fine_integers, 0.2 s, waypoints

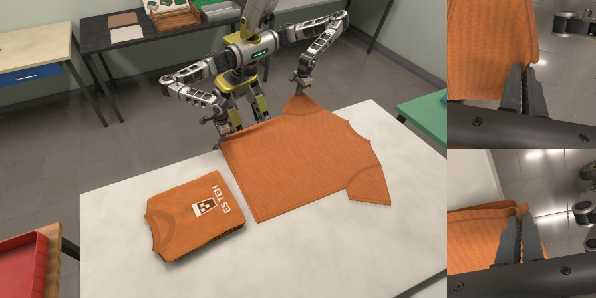R 342 -411 40, 0 -1 -100, -98 22 0, 5. L 337 108 64, 0 0 -100, -98 22 0, 4. Base. Camera 1005 -814 912, -54 33 -78, 56 82 -4
34192,-41109,4036,19624,-24469,41,466,33651,10828,6369,19581,-24527,1,421,0,0,0

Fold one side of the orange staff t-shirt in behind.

34590,-41200,4821,19627,-24467,51,438,34657,10575,8687,19579,-24532,1,426,1,-1,0
